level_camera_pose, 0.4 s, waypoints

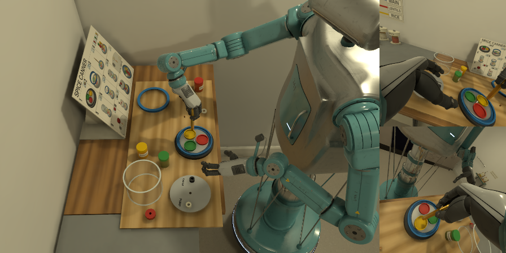R -1 1016 853, 0 100 0, 64 0 -77, 3, tips 15 38 124, 24 57 125, 6 56 125. L 82 1028 658, -43 57 69, 85 0 53, 80, tips 15 0 125, 21 -94 126, 4 -94 125. Base. Camera 1180, -1 79 62, 100 1 0
R500754463500600500564500423003t500500500i500500500m500500500 L520757415457557569585500553080t500500500i500500500m500500500 B500500500

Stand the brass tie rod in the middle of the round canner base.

R502760457500600499577499437000t501512496i498493497m500495498 L520757415457557569585500553079t499500500m500501500 B500499500
